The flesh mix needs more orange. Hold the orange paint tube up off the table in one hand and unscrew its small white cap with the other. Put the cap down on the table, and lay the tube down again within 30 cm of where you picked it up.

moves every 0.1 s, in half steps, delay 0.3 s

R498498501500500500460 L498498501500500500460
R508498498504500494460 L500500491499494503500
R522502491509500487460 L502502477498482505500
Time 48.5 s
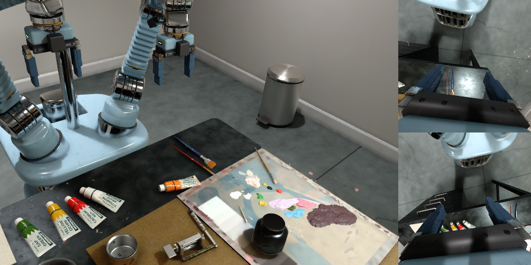C535 R420607446500600500578500563094e354587469 L490618480500600500578500563094e469587552

R545506482513500478461 L505508453498472510500
R562508473518500473500 L506514432497464513500
R564508472517500471500 L508518419496460513500
R554506477514500475500 L509518417494458514500
R534502487515528486500 L507520416494458514500
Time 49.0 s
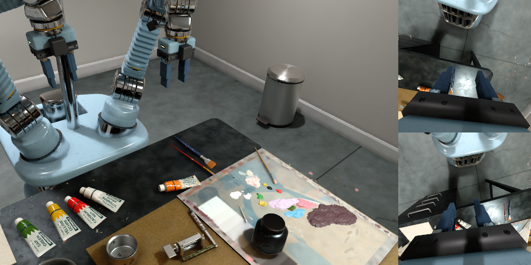C535 R426608443510599506577488562035e355587468 L491620474496600499569504572054e470588548

R516500496521572503500 L507522416494458514500
R504498500527606513500 L507522416496458513500
R499496503530618519500 L509522417496458513500
R498496501530618519500 L507524418494460514500
R499498503531620520500 L509526417494460514500
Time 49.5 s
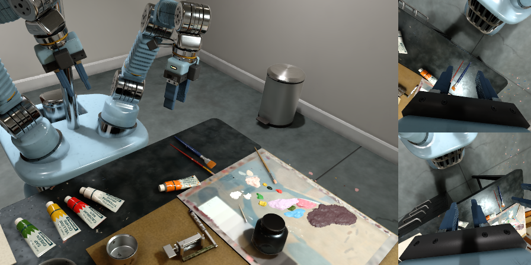C535 R436610439524596515590472535032e358588464 L493625454485599492540513591054e473593530

R499498503530622519500 L507528418494458514500
R499498503530620519500 L508530419496458513500
R498496501530620519500 L507530420496458513500
R498496501531620520500 L507534420494460514500
R498496501531620520500 L507538425494460514500
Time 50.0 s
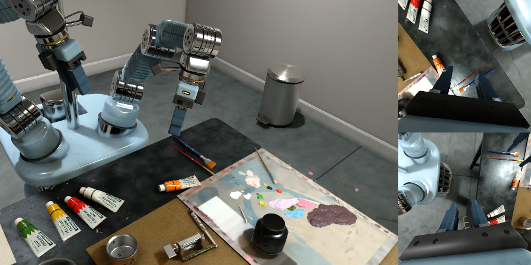C535 R436610439524596515578490439032e358588465 L495632433478596482505519598054e476603513

R499498503530620519500 L506540432494458514500
R501498502523596515500 L504532451496466511500
R499498503514558511500e507496510 L501516475496482506500
R499498503507528505500e511494517 L498504492498492501500
R502500504504518503500e515492526 L500498500498496501500
